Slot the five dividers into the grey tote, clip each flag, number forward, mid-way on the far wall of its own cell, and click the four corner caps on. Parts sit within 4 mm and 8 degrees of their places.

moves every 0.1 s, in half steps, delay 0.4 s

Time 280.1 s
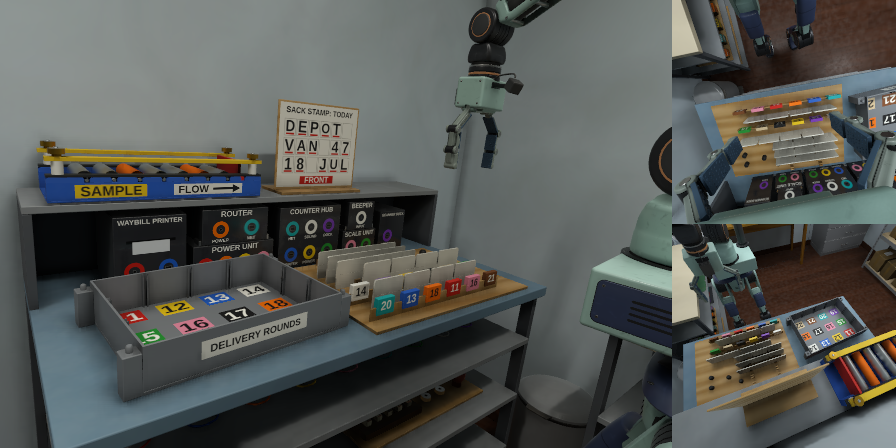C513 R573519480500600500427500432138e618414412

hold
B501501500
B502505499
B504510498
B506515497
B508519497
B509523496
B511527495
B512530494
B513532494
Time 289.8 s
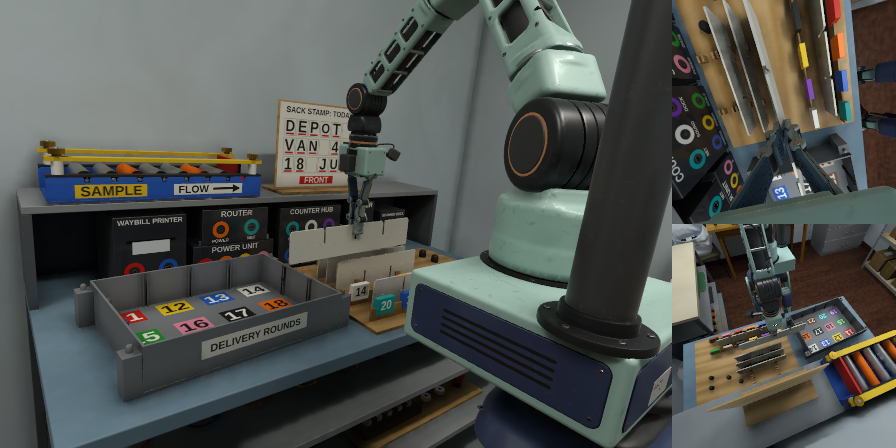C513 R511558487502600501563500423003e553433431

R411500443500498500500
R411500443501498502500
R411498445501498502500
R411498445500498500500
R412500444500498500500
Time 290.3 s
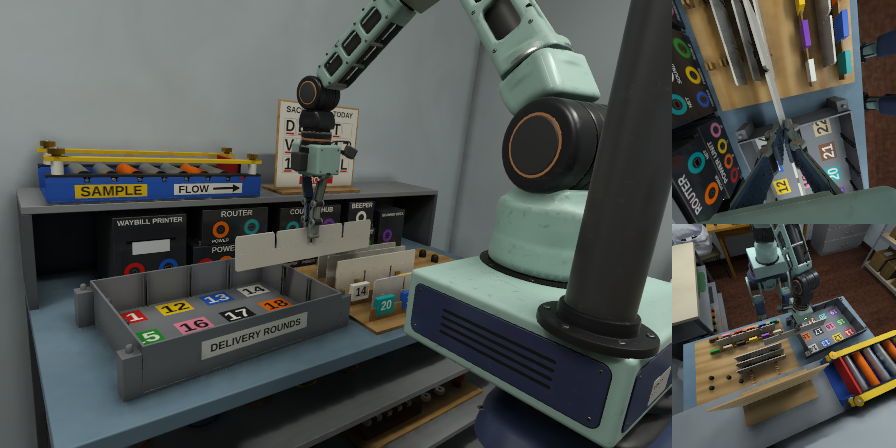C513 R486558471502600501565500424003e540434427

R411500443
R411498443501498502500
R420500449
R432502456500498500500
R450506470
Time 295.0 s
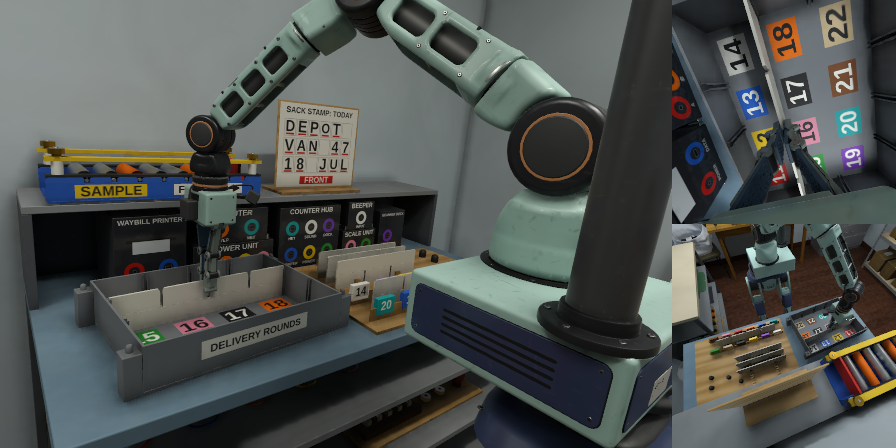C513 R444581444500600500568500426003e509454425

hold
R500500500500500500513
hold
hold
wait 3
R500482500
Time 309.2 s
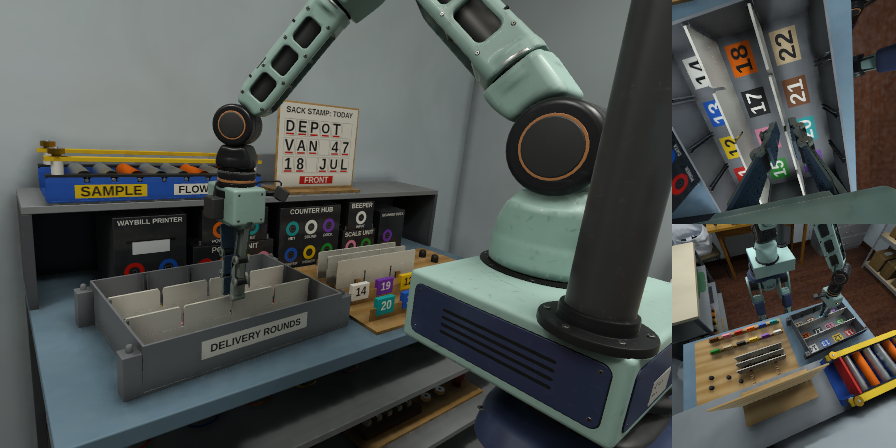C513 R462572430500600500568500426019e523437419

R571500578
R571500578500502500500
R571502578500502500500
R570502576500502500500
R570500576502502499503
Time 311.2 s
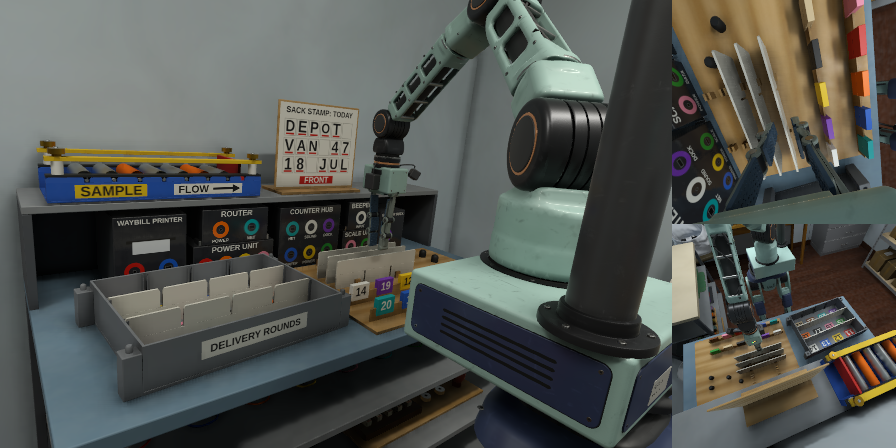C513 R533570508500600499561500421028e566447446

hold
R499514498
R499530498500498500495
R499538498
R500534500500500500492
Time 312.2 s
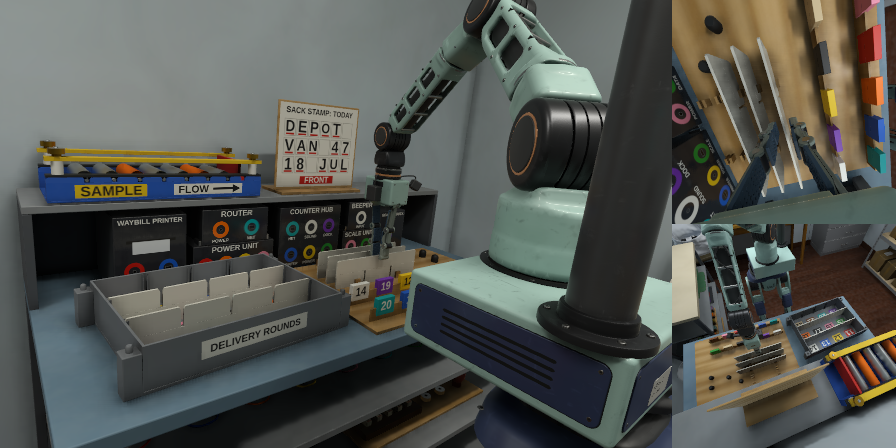C513 R533578509500600500561500421020e565452450

R500500500
R500500500500500500481
hold
hold
hold
hold
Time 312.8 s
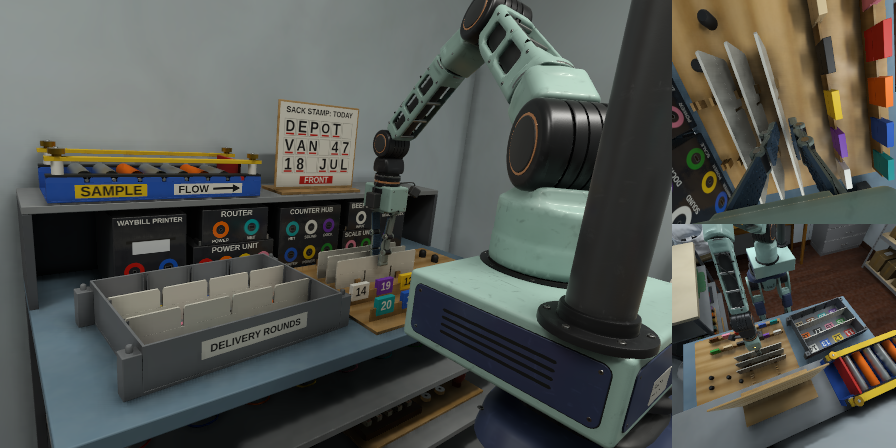C513 R533581509500600500561500421020e565453450

hold
hold
hold
R500482500
R500460500
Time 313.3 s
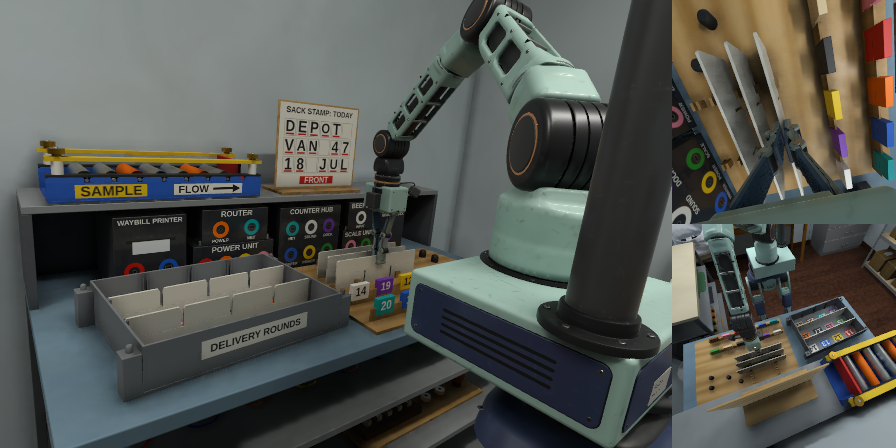C513 R533581509500600500561500421003e565453450

R502434499
R498422497
R487418487500506500500
R472426475500512500500
R449456454499520498500
R430486438499530498500
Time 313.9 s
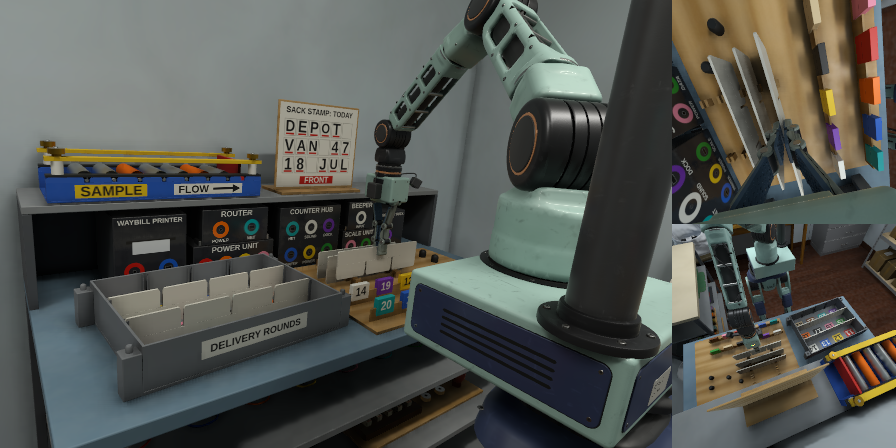C513 R534570509500600500561500421003e566446445

R424502432499534498500
R422500429497534499500
R422500429498534501500
R423500431500534500500
R423500431499534498500
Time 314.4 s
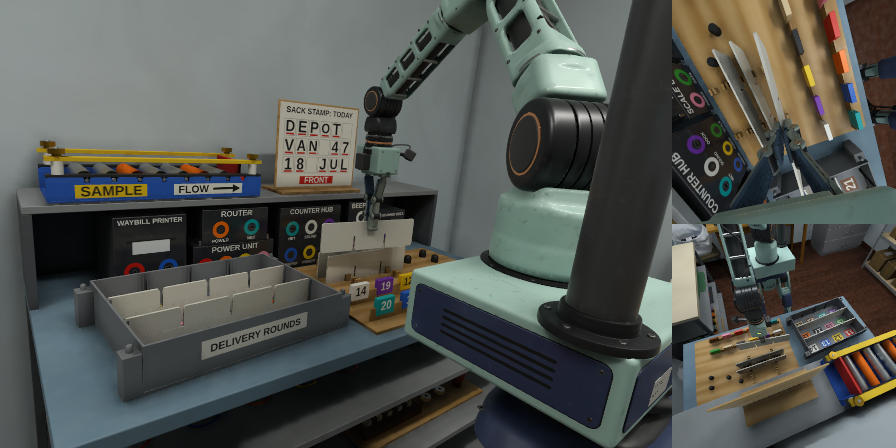C513 R521558498501600500545500411003e558436436

R423500431499532498500
R422500429499534498500
R422500429500534500500
R423500431498534501500
R423500431498534501500
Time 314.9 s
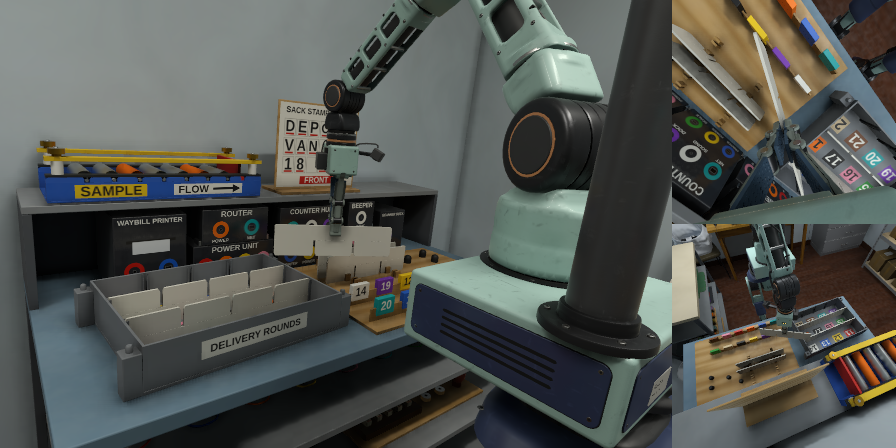C513 R499558478502600499514499401003e544433428

R423498431500534500500
R422498429500534500500
R423500431500532500500
R423500431499534498500
R422500429497534499500
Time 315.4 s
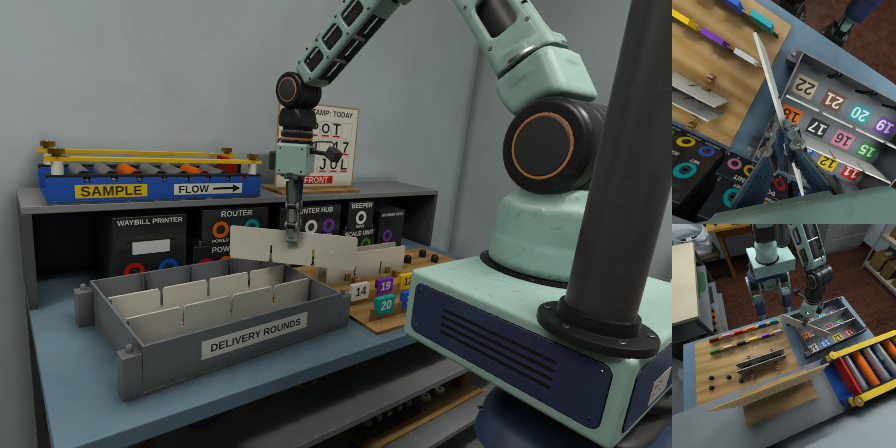C513 R475558457502600498478499402003e531433420

R422500429500534500500
R424500430500534500500
R424500432500532500500
R430500438500530500500
R441500448498526501500
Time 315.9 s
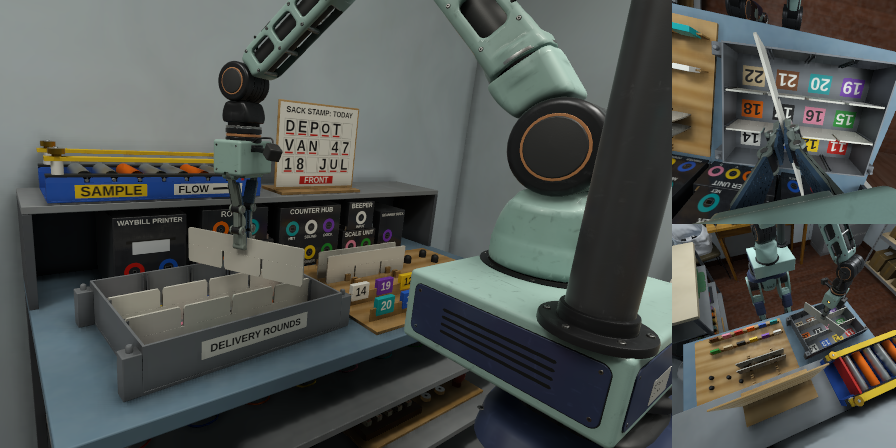C513 R456558439503600497451499413003e517436411

R459504462498518501500
R476510477501510502500
R489508490501506502500
hold
hold
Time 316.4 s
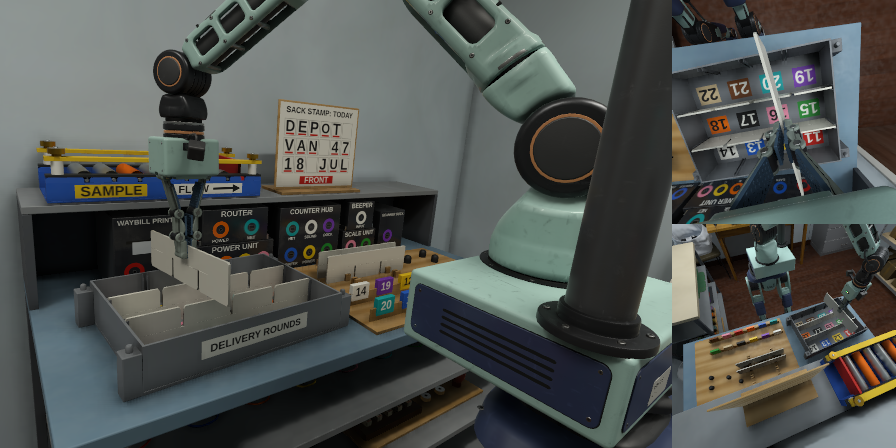C513 R437558423503600496429499430003e506442404

hold
hold
R500502500499500498500
R501508502
R502510503
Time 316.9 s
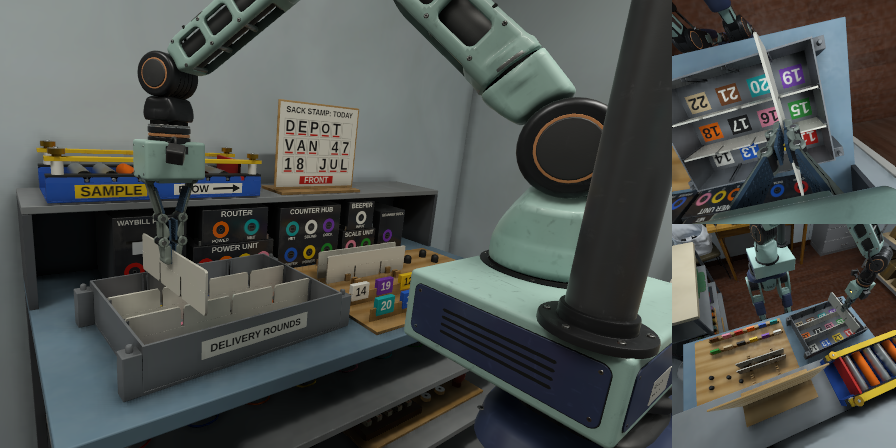C513 R435560421502600496426499433003e506442403

R501510502
R500510500
R500510500
R501510502
R499506503
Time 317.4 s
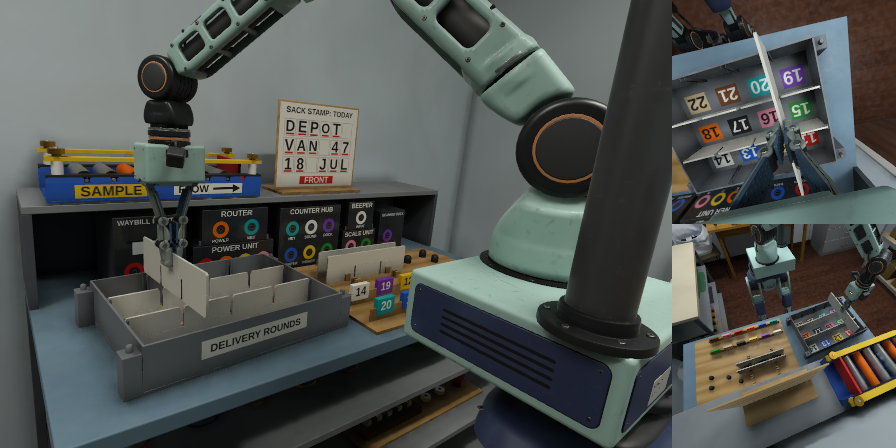C513 R436561421503600496426500433003e505443404

R496504505
R493502504
R497502502
R498504501503500501500
R499506503504500502500
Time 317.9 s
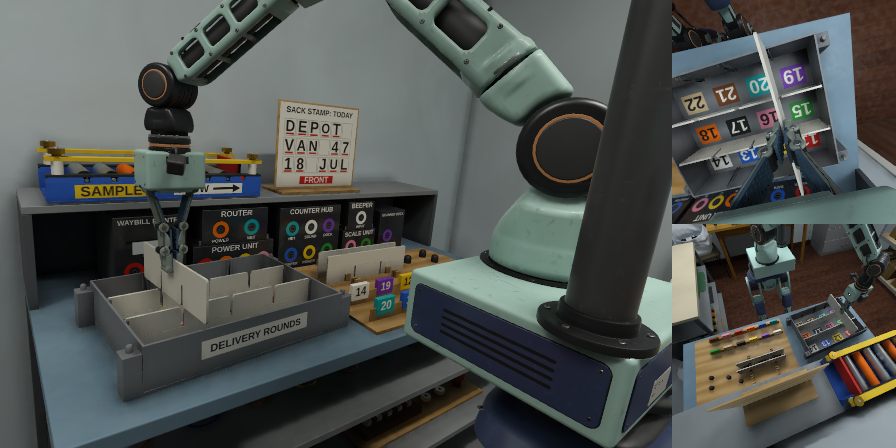C513 R435564422503600496426500433003e504445404

R501508502502500503500
R500508500503500505500
R500508500
R500508500504500502500
R500508500
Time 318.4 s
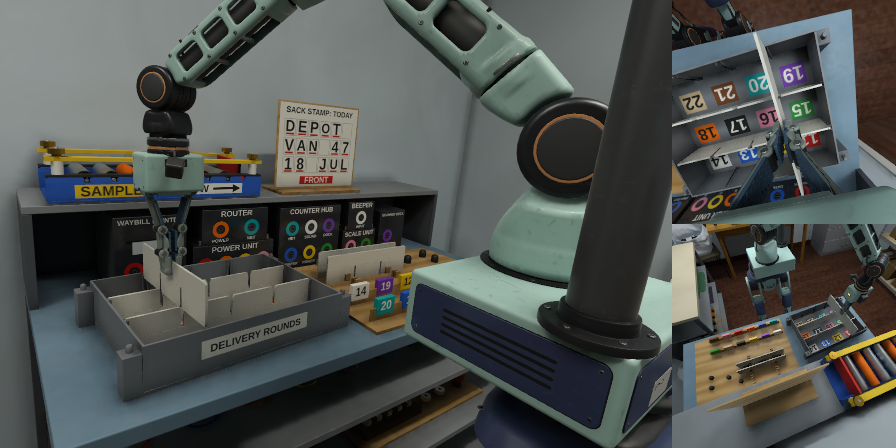C513 R435565422502600497426500433003e503445404

hold
hold
R500510500
R500520500
R500530500
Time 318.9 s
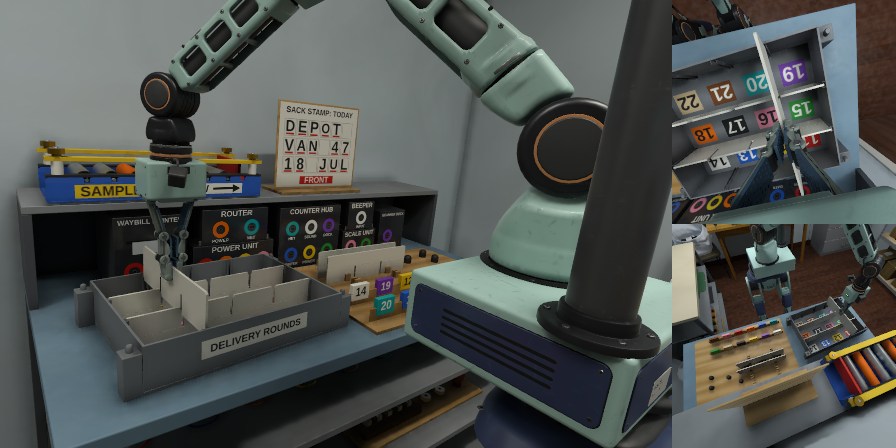C513 R435567421501600499426500433003e503444403

R500534500e490518511
R500536500
R500534500
R500530500
R500524500
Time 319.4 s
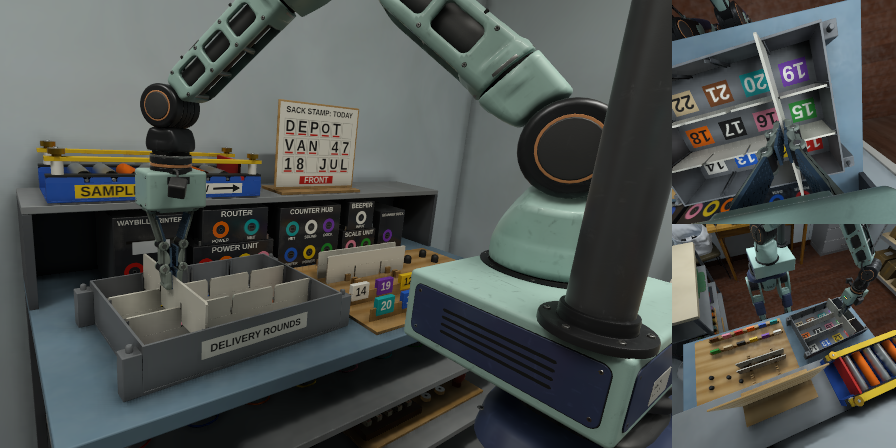C513 R435573421501600500426500432003e501447404

R500518500
R500512500
R500506500
hold
hold
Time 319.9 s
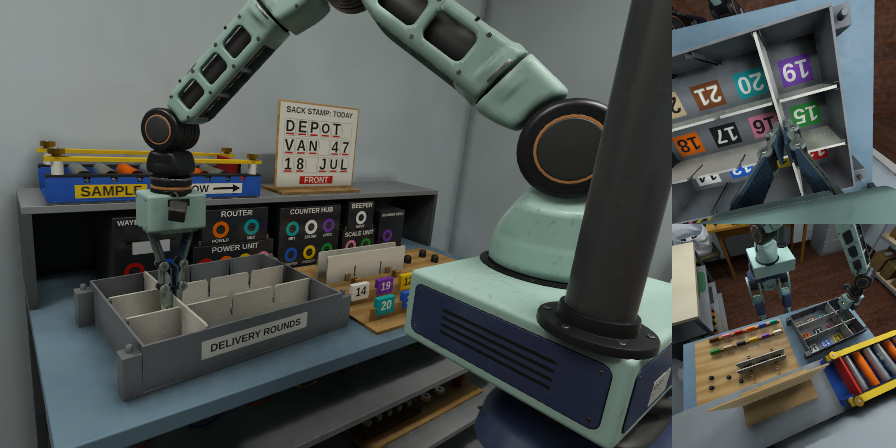C513 R435581421500600499426500433003e499452405

R500500500
hold
hold
hold
hold
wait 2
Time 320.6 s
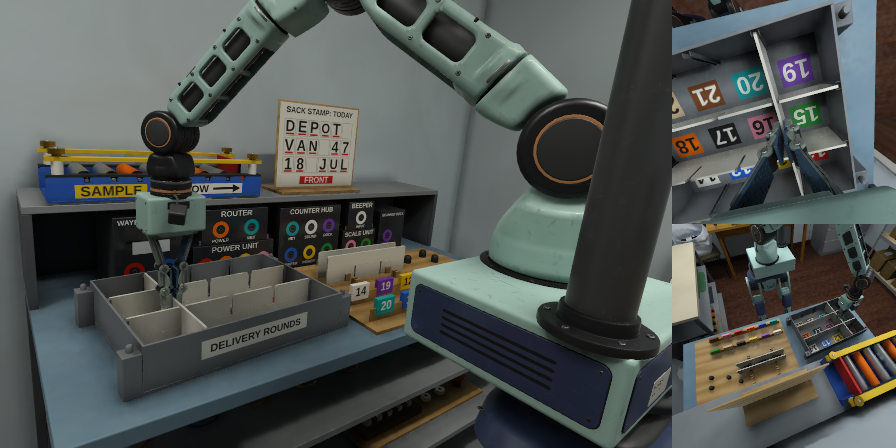C513 R435581421500600499426500433003e499452405

hold
R500500500500500500513
hold
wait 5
R500482500
R503464501
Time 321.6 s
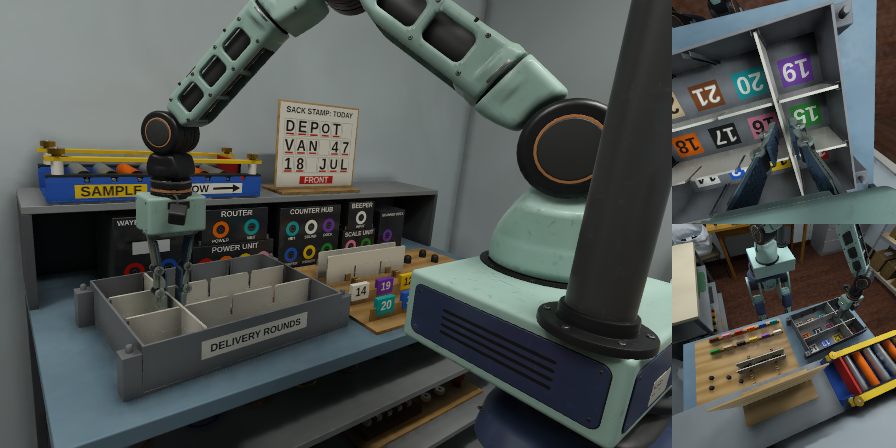C513 R435581421500600499426500433019e499452405

R512450511500494500500
R525448524500488500500
R546464546500480500500
R565486568500470500503
R573500577499466498500
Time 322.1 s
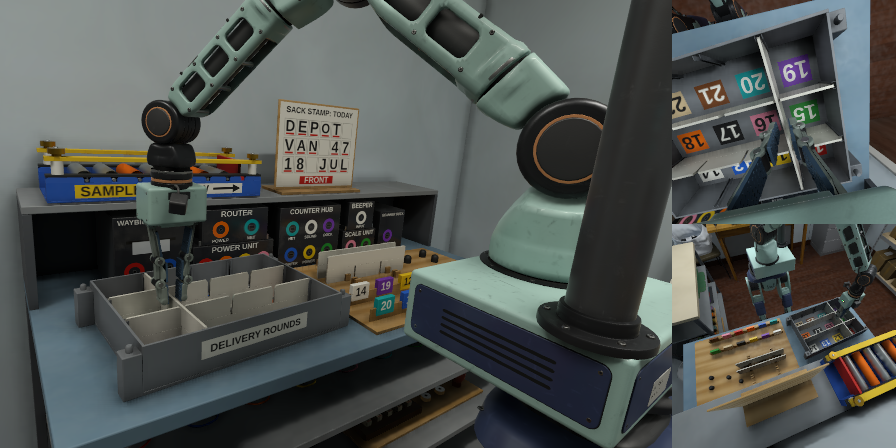C513 R436574422500600500427500431019e502447405

R573500577499466498500
R572500575500466500500
R572500575500466500500
R572500575502468499500
R572502575502468499500
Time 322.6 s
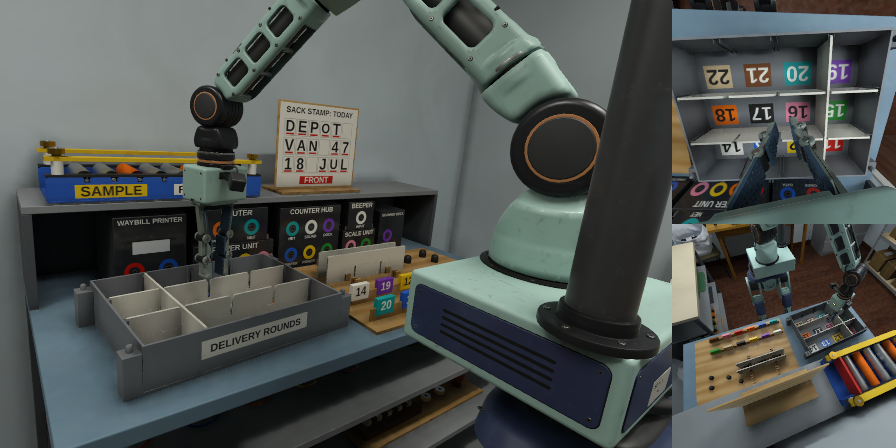C513 R453569439500600500448500414022e514441415

R574502576499466498500
R574500576499466498503
R572500575500466500500
R572500575500466500500
R573500577502466499500
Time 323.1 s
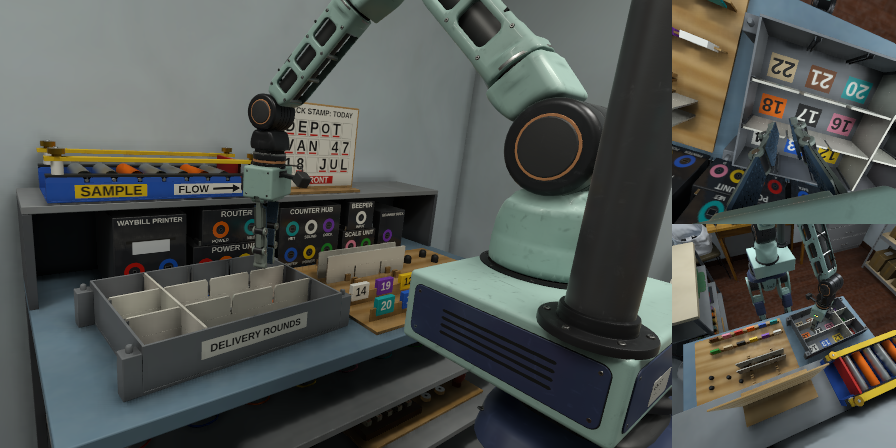C513 R473569460500600499478500402022e528439426

R572500575502466499500
R572500575500466500500
R573500574500466500500
R572500575500466500500
R572500575502466499503
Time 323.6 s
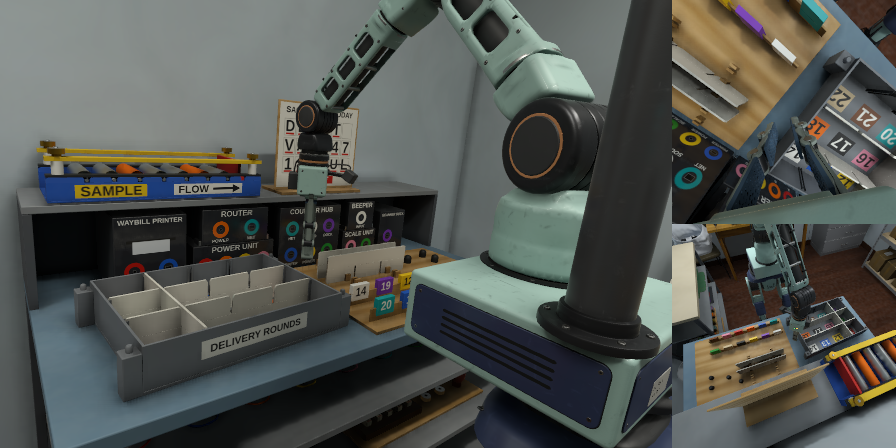C513 R493569481500600500511500401025e542441436

R572500575502466499500
R571500574500468500500
R565500568500470500500
R558502561502474499500
R541504542502480499500
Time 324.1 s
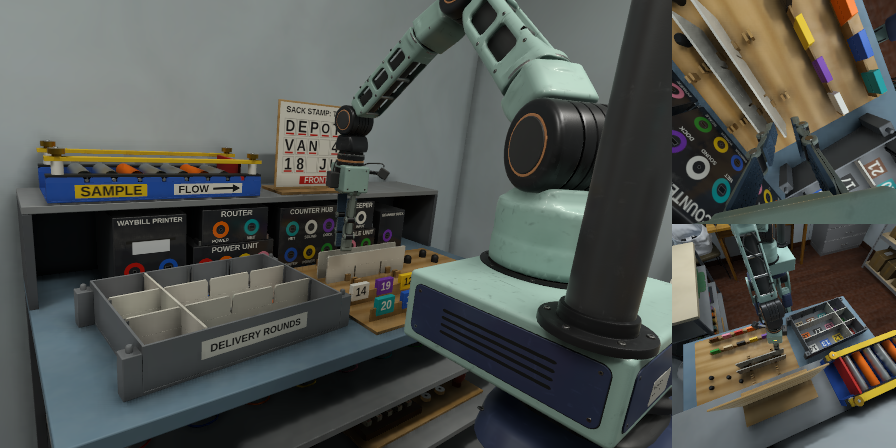C513 R514569502500600500542500409028e556447445

R526504526501488502500
R513504513500494500500e516510506
hold
hold
hold
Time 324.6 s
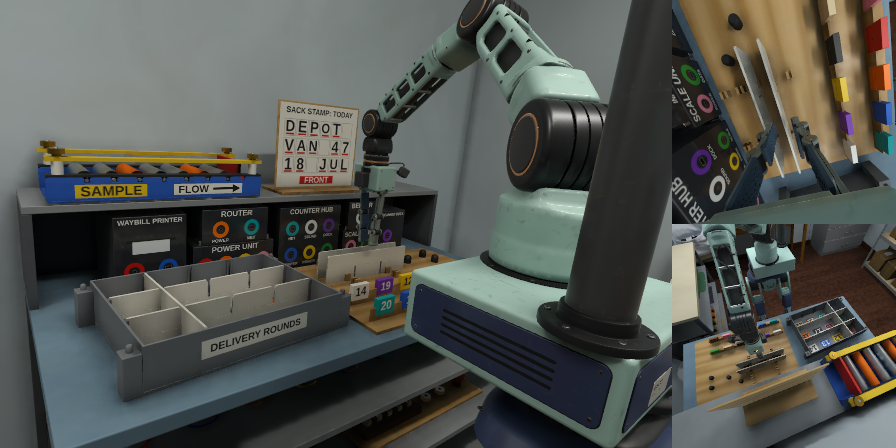C513 R527570516500600500561500420028e565454451

hold
R498516501
R497530499500500500495
R499536498
R500534500500500500493
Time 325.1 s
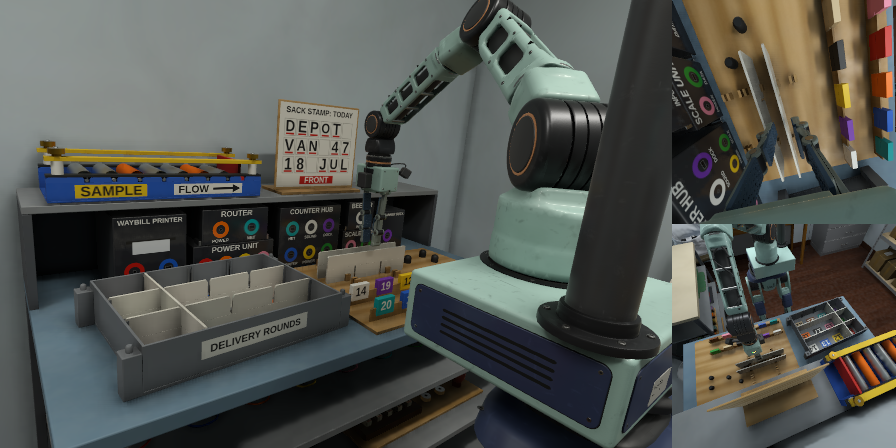C513 R528570517500600500561500421028e566454451

R500532500
R500526500
R500514500
R500504500
hold
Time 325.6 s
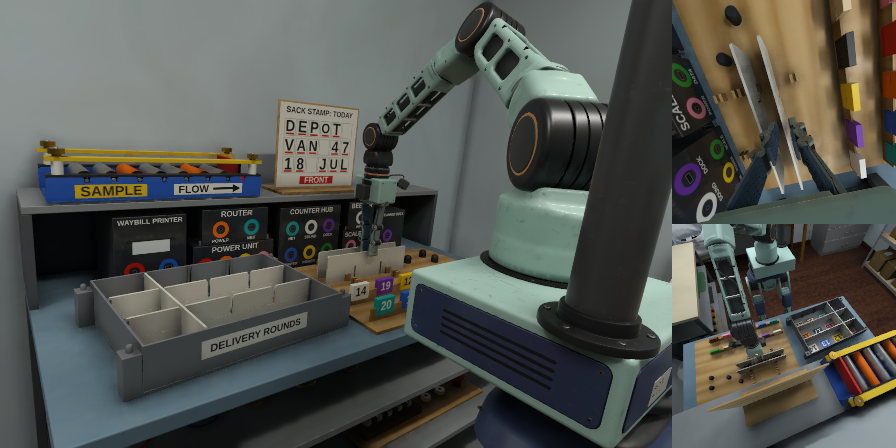C513 R527579517500600499561499421020e564459454

hold
R500500500501500502481
hold
hold
hold
hold
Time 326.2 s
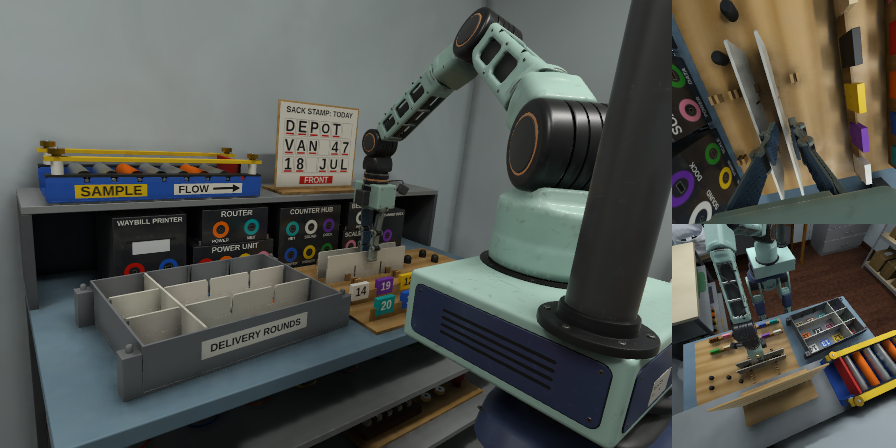C513 R527581516500600500561500421020e564460455

hold
hold
hold
R500480500
R500456500
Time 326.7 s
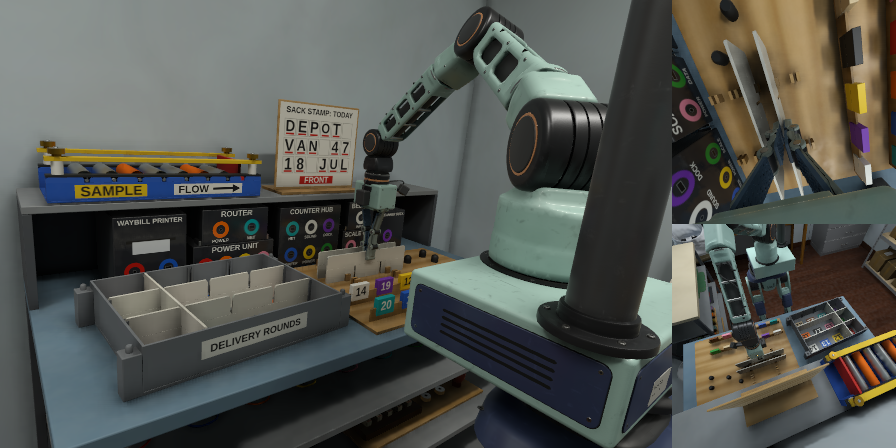C513 R527581516500600500561500421003e565460455

R500430500
R499418498500502500500
R487418487499508498500
R472432471499516498500
R454460451499524498500
R441488438499532498500
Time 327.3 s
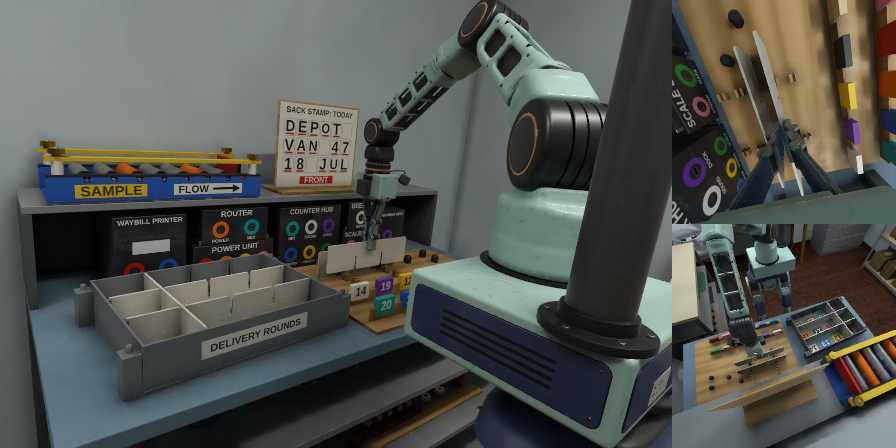C513 R527570516499600500561501421003e566452450

R435500432499536498500
R434500430499538498500
R437500431499536498500
R436500429499538498500
R435500432500536500500
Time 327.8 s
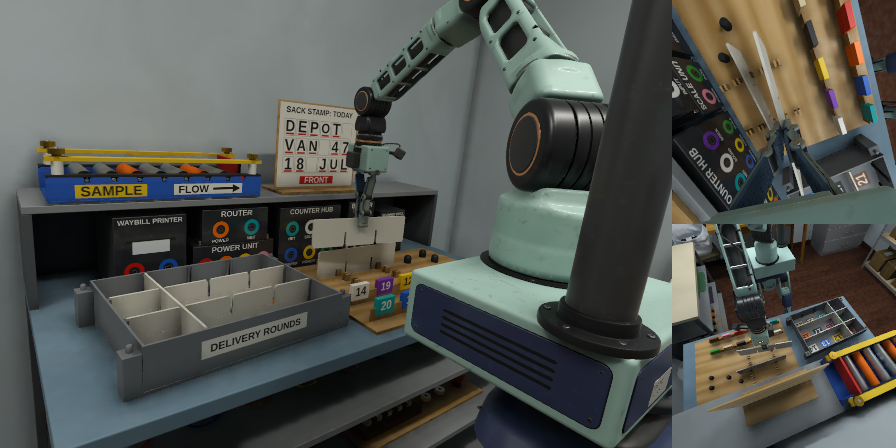C513 R516558505501600500542500409003e558442441

R434500430500536500500
R435498432499536498500
R437500431499536498500
R434500430497538499500
R435500432497538499500
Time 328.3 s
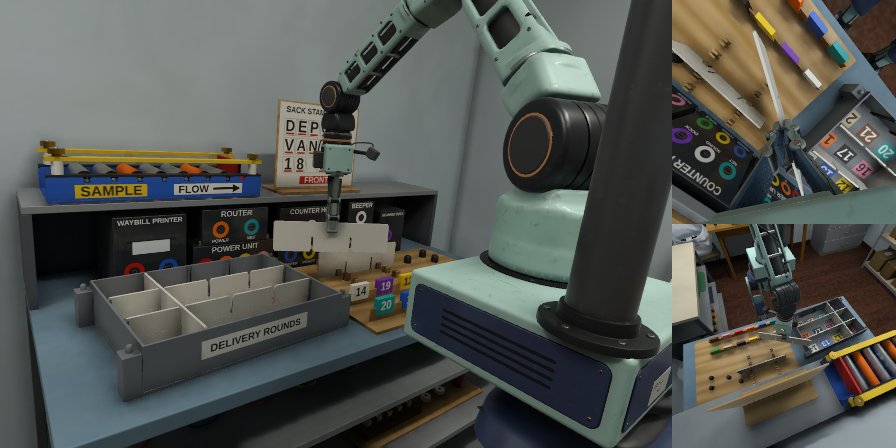C513 R498558485502600499508499400003e545436433

R435500432499536498500
R436500429500536500500
R436498429500538500500
R434498430500538500500
R434500430499536498500
